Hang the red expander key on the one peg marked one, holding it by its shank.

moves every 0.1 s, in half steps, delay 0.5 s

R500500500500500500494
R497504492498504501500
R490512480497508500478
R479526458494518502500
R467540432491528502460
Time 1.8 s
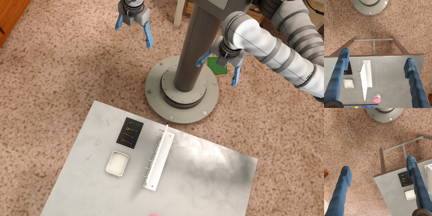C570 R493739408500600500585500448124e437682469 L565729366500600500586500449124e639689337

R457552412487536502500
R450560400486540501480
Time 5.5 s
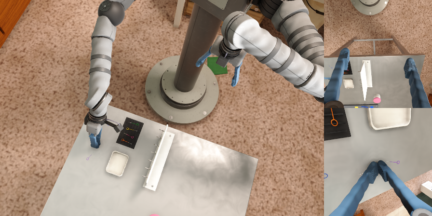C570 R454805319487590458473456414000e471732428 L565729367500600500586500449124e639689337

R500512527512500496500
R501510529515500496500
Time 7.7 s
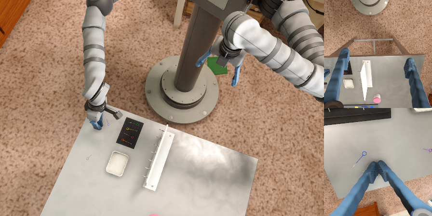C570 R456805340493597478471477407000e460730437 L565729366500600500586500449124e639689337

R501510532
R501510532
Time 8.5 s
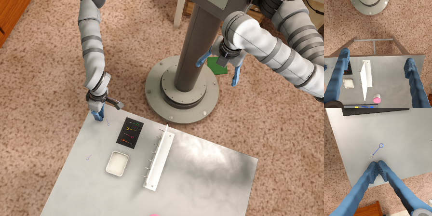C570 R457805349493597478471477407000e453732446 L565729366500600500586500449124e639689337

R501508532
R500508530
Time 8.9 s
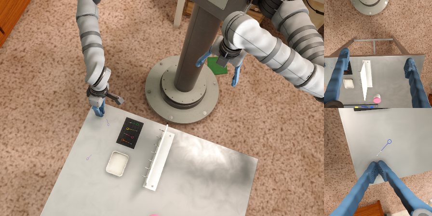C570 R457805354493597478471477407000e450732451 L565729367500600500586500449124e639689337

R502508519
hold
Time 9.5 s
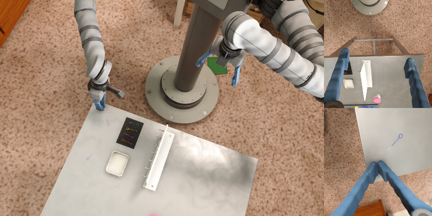C570 R457805361493597478471477407000e446732456 L565729367500600500586500449124e639689337

R500502503
R500500503
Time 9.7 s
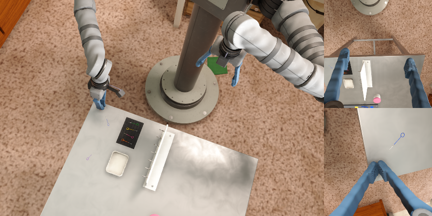C570 R457805362493597478471477407000e446732457 L565729367500600500586500449124e639689337

R498496501
R500494500
R500496493
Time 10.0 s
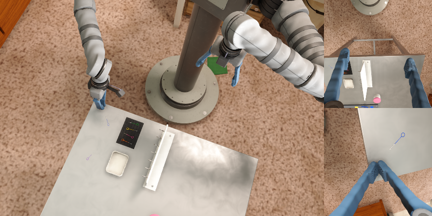C570 R457805362493597478471477407000e446732457 L565729367500600500586500449124e639689337

R499500486
R498506487
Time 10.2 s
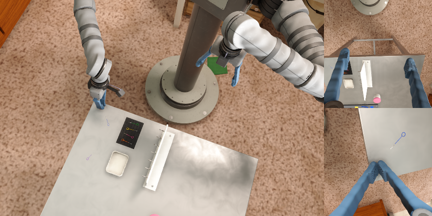C570 R457805362493597478471477407000e446732457 L565729367500600500586500449124e639689337

R498510494
R501508502
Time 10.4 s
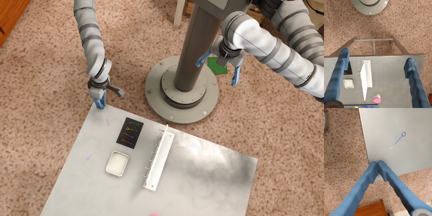C570 R457805362493597479471478407000e446732457 L565729366500600500586500449124e639689337

R503506508
R504506512
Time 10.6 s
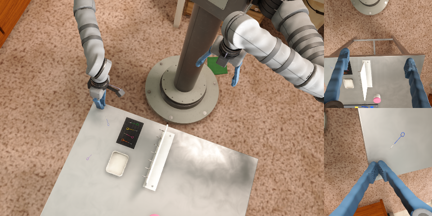C570 R457805361493597479471478407000e446732457 L565729367500600500586500449124e639689337

R506506515
R506506515
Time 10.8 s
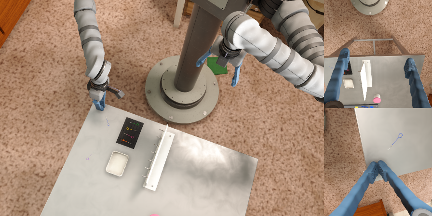C570 R457805360494597479471478407000e446732456 L565729366500600500586500449124e639689337

R505506514
R503504510
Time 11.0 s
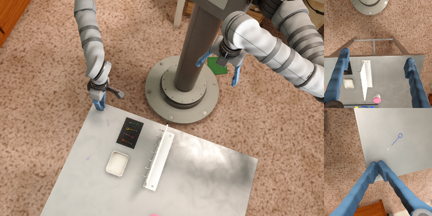C570 R457805360493597478471477407000e446732456 L565729367500600500586500449124e639689337

hold
R500500503
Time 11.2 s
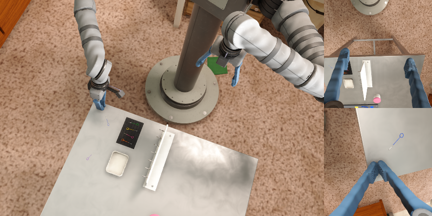C570 R457805361493597478471477407000e446732457 L565729367500600500586500449124e639689337

R501498502
R500496500
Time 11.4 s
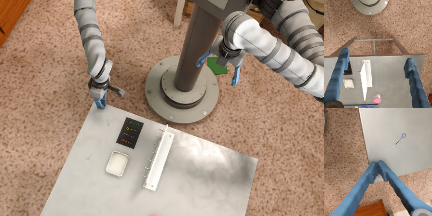C570 R458805362493597478471477407000e446732457 L565729366500600500586500449124e639689337

R500494500
R500490500502506499500
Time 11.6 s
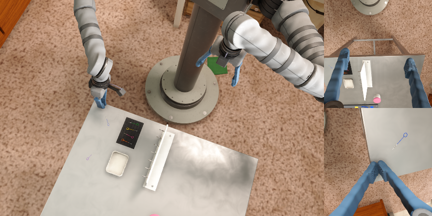C570 R458805363493597478471477407000e445732458 L565729367500600500586500449124e639689337

R501490502502516496510
R501490502507530492507
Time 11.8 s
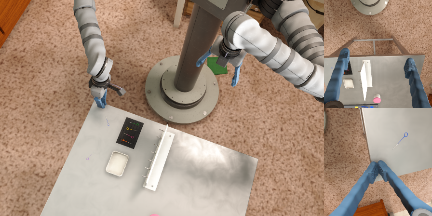C570 R458805363493597479471478407000e445732458 L565729366500600500586500449124e639689337

R501490504509544488509
R502490506512556486500
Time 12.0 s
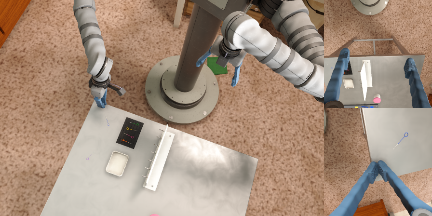C570 R458805363493597479471478407000e445732458 L565729366500600500586500449124e639689337

R501490512513564488511
R503492510514566489500e515502476
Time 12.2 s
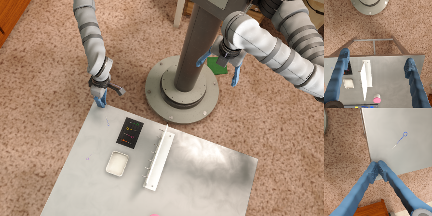C570 R458804363493598479468478408000e445731458 L565729367500600500586500449124e639689337

R502492513516568491504e515504476
R504494515517568492500
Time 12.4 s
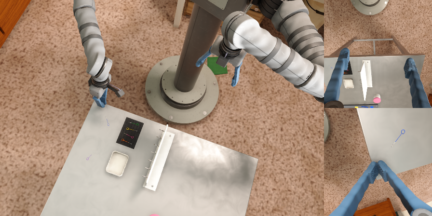C570 R458803364494598482459481411000e445731457 L565729367500600500586500449124e639689337

R504496515517568492500
R504498515516568495500
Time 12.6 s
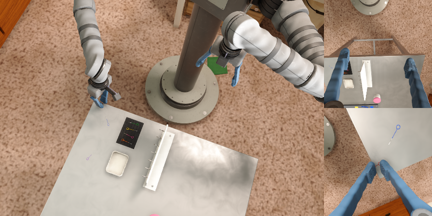C570 R458802364496599486442487420011e446731456 L565729367500600500586500449124e639689337

R504500515518566497500e511486474
R505502514518566501500
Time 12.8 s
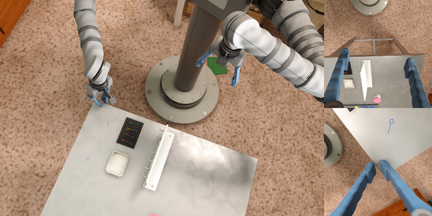C570 R459802365497599490430491429011e447731454 L565729366500600500586500449124e639689337

R502502513518566501503
R505506514517562502500
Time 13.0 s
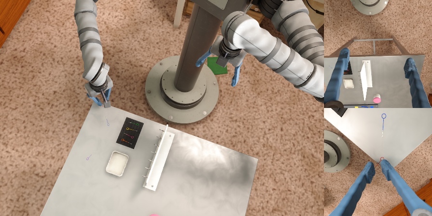C570 R459801367498600498413498451015e449731452 L565729366500600500586500449124e639689337

R502508513515552504500
R504514512511534502500e509498488
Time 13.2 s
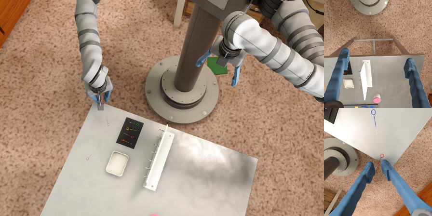C570 R459801368500600503404501470015e450731450 L565729366500600500586500449124e639689337

R503522510507518502500e502498496
R500522507
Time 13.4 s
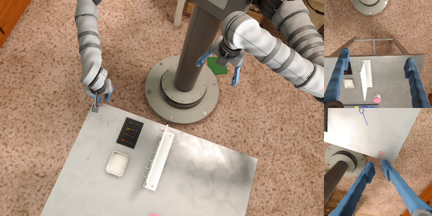C570 R460801369501600509400502491015e451729447 L565729366500600500586500449124e639689337

R501518504
R501514502
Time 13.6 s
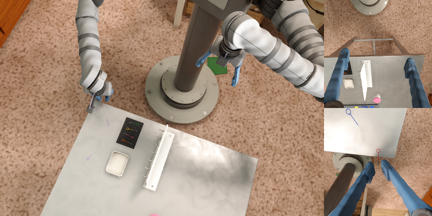C570 R460802371503599513401502511015e452729445 L565729366500600500586500449124e639689337

R501512502
hold
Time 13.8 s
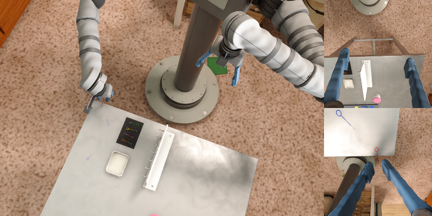C570 R460803372504599517402501521018e453729444 L565729366500600500586500449124e639689337

hold
hold
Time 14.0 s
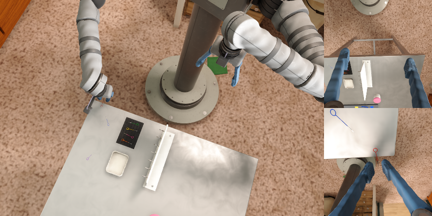C570 R461805372504598517403500523018e453729444 L565729366500600500586500449124e639689337

R497500500
R496500498500500500482
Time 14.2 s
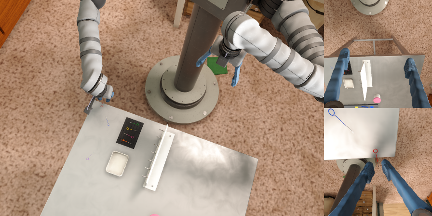C570 R461806373504598517403500523018e454730444 L565729366500600500586500449124e639689337

hold
hold
